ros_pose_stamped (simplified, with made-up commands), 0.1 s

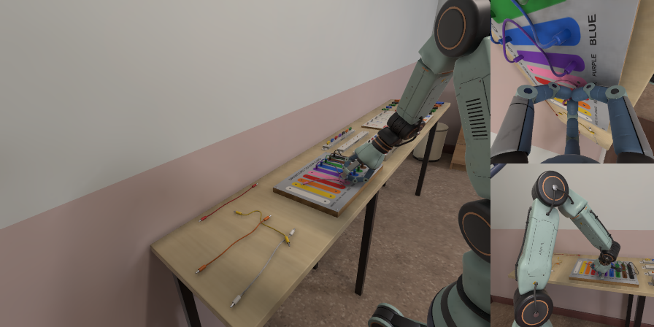R 365 -194 44, 56 24 -79, -69 66 -28, 4, tips 0 -10 133, 6 4 130, -10 7 133. Base. Camera 53 584 495, 66 -62 -42, -72 -69 -9
pose: {position: {x: 0.3655, y: -0.1940, z: 0.0435}, orientation: {x: -0.409, y: 0.854, z: -0.012, w: 0.321}}
gripper: {position: 0.0037}
thumb: {thumb_x: 0.0000, thumb_y: -0.0099, thumb_z: 0.1331}
index: {index_x: 0.0062, index_y: 0.0038, index_z: 0.1305}
middle: {middle_x: -0.0104, middle_y: 0.0067, middle_z: 0.1331}
base: {forward: 0.0000, left: 0.0000, turn_left: 0.000}

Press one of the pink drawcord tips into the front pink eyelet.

pose: {position: {x: 0.3654, y: -0.1943, z: 0.0397}, orientation: {x: -0.411, y: 0.854, z: -0.018, w: 0.318}}
gripper: {position: 0.0000}
thumb: {thumb_x: 0.0000, thumb_y: -0.0025, thumb_z: 0.1273}
index: {index_x: 0.0064, index_y: 0.0033, index_z: 0.1318}
middle: {middle_x: -0.0021, middle_y: -0.0012, middle_z: 0.1248}
base: {forward: -0.0001, left: 0.0001, turn_left: 0.000}
